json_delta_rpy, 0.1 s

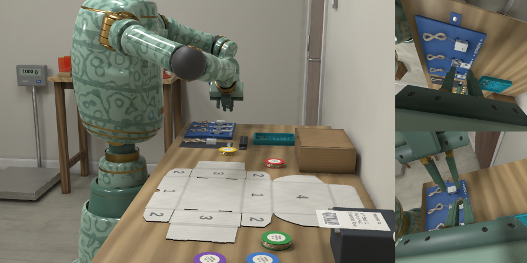R 389 -6 916, 0 70 -71, 100 1 0, 11. L 368 56 912, 1 -39 -92, 100 1 1, 27. Base. Camera 517 -1731 1252, -13 96 -24, 99 13 0

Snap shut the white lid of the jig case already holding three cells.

{"right": {"grip": 0.07}, "left": {"position": {"x": 1.3, "y": -2.1, "z": 2.0}, "rotation": {"roll": -1.6, "pitch": -3.1, "yaw": -6.0}}}
